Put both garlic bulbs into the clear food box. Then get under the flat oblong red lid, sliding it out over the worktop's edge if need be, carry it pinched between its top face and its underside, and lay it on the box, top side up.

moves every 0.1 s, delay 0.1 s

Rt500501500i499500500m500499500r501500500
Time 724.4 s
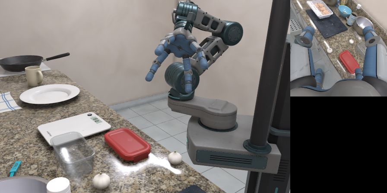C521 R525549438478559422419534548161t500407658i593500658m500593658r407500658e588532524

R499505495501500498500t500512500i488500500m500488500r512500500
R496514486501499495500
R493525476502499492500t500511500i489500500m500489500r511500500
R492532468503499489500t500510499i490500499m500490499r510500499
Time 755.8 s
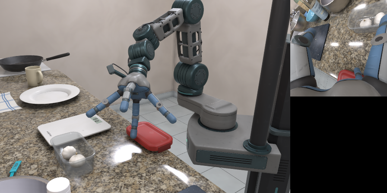C521 R491581420486561422511579560152t500415658i624500638m500585658r376500638e544510513

R530498538494503500500t500512500m500490499
R531501540494503499500t500511500m500489500
R531503540495503499500t500511500m500488500
R531503540495502499500t500511500m500488500
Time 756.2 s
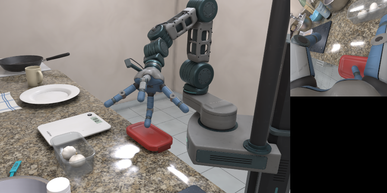C521 R503580435483555418514584553126t500429658i624500638m500573658r376500638e560509523

R531506540494503499500t500511500m500489500
R529512537492504498500t500511500m500489500
R524522529489505498500t500512500m500488500
R517532520486506498500t500512500m500488500
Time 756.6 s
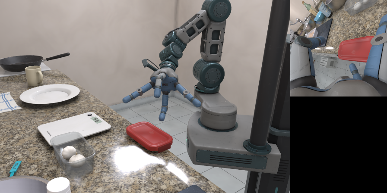C521 R517585452477544413518589541096t500444658i624500638m500559658r376500638e574509526

R508537510485507498500t500512500m500488500e454528505
R502537504486507498500t500512500m500488500e452540509
R500531501489506498500t500505500m500488500e462540509
R500523501492504498500t500506500m500494500e475533508
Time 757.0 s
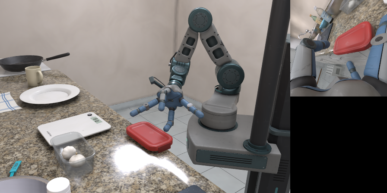C521 R519598455469527409523595521069t500458658i624500638m500545658r376500638e556524529

R501512501496502499500m500494500e490519504
R501504500t500505499m500495499r501500500e497507501
Rt500501500m500499500r500500499
Rm500499500r500500499
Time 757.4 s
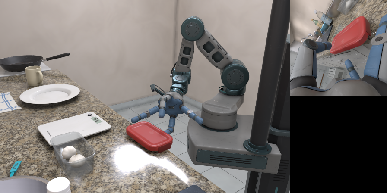C521 R519602455468524408524596516059t500461657i624500638m500539657r377500639e553529530

R498500500r499500499
R491500495r501500501e496502495
R483500490r499500500e492501491
R481500487500499500500r500500501e489503490
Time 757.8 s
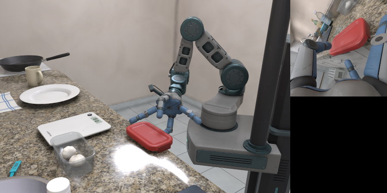C521 R515602453468524408524596517060t500461658i624500638m500539658r376500638e551529529

R482500488e489504491
R488500492
R494500496t500507500m500494500
R498500498t500513500m500488500
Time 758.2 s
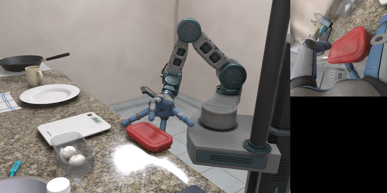C521 R510602449469524408524596517060t500461658i624500638m500539658r376500638e548529526

R498500499t500513500m500488500
Rt500513500m500487500
Rt500513500m500487500
Rt500506500m500488500
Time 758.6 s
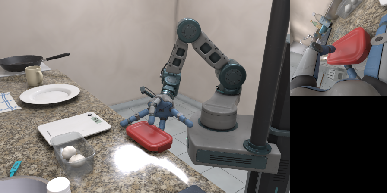C521 R510602449469524408524596517031t500476658i624500638m500526658r376500638e548530526

Rt500506500m500494500
Rt500503499m500497499
Rt500507498i499500501m500494497r501500501
Rt500506500i500500499m500494500r500500499
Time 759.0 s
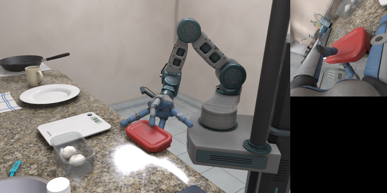C521 R510602449469524408524596517013t500485657i624500638m500517657r376500638e548530526

Rm500496500
Rt500504501i501500499m500497501r499500499
Rt500505500m500496500
Rt500505499m500495500
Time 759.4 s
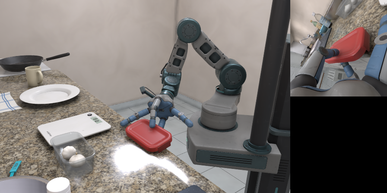C521 R510602449469524408524596517003t500490658i624500638m500512658r376500638e548530526

Rt500502499m500498499
Rt500504497i496500503m500493496r503500503
Rt500507495i493500506m500489493r507500506
hold
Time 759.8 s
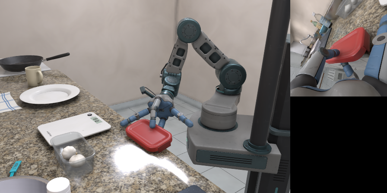C521 R510602449469524408524596517000t500491658i623500639m500511657r377500639e548530526

Rt500508496i493500505m500489494r507500506
R500500500i493500505m500490495r507500505
Ri493500505r507500505
Ri493500505r507500505
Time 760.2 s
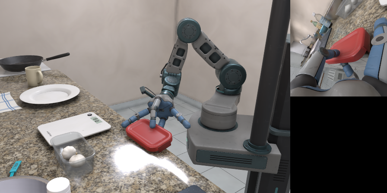C521 R510601449469524408524596517000t500492657i614500646m500510657r386500647e548530526

Ri493500505r507500505
R500499499i493500504r507500505
R498491498i493500504r507500504
R496481497i492500504r504500502
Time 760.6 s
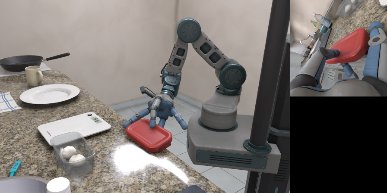C521 R509601449469524408524596517000t500493657i607500651m500510657r393500651e548529526

R493469496t500504498m500494497r501500501
R489463493t500503499i498500501m500496498r501500500
R479465488i503500499m500495498r499500499
R469472482t500504498m500494497r496500497
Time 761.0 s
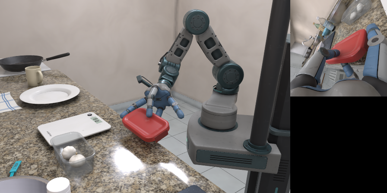C521 R504587446469524408524596517000t500492657i602500653m500510657r396500653e556519523

R462483477501501499500t500505497i501500500m500492496r500500499e491499490
R459492474t500506497i497500501m500491495r504500502e482505488
R459496473501501499500t500507496i495500502m500490494r506500503
R458498474i495500502m500489494r506500503
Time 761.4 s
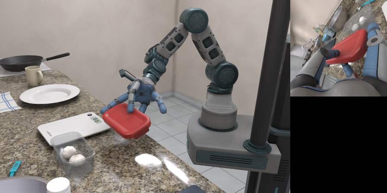C521 R487581435469526408526595518000t500493657i601500654m500510657r397500653e548520519

R457499474501501499500
R458499474i497500502r503500502
R461499476r502500501
R465499480500502499500
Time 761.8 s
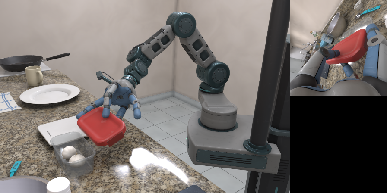C521 R472581426469527409527594519000t500493657i601500654m500510657r401500655e538523515

R473499484
R481500489501501500500
R490501494
hold
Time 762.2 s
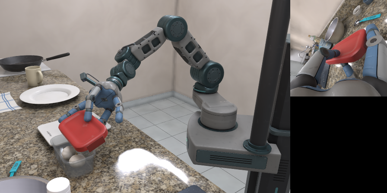C521 R462580420469528409528594519000t500493657i600500655m500510657r402500656e529526511

hold
hold
R498507499499501500500
R495512497499501499500
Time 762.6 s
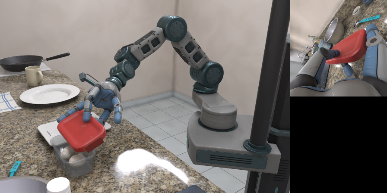C521 R461581419468528409528594519000t500493657i600500655m500510657r402500656e528527511

R494514496499501499500e493510496
R495511496499501499500
R498508498
hold
